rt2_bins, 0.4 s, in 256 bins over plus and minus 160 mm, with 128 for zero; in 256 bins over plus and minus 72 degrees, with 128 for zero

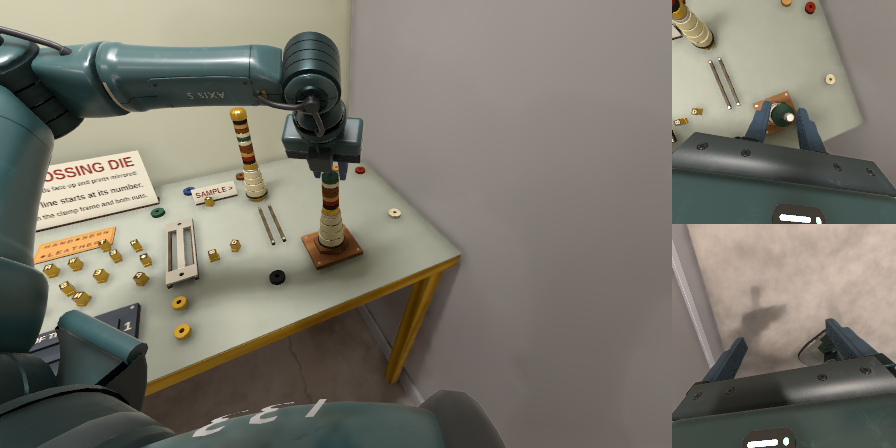R -32 -372 320, -19 -5 -98, -81 58 13, 110. L 501 196 1018, 49 11 -86, 22 -98 0, 36. Base. Head 21 42. Camera 107 30 1275, 69 27 -67, 36 -93 0

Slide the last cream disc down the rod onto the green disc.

0 128 128 128 128 128 128 0 123 127 131 128 128 128 159 128 128 128 128 128
